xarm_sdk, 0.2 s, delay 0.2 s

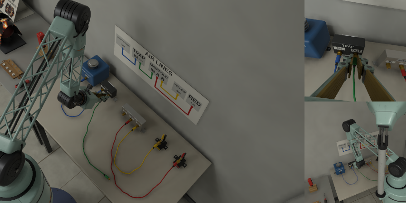R 713 179 933, 74 0 -68, 0 -100 0, 13. Base. Camera 46 -584 2455, 48 29 -83, 68 -72 14
arm.set_servo_cartesian([713.0, 179.2, 933.2, -179.9, -47.4, -0.2])
arm.set_gripper_position(64)
base.move(0.0, 0.0, 0.0)

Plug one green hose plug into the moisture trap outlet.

arm.set_servo_cartesian([710.2, 178.8, 933.3, -180.1, -47.1, -0.1])
arm.set_gripper_position(128)
base.move(-0.1, 0.0, 0.0)
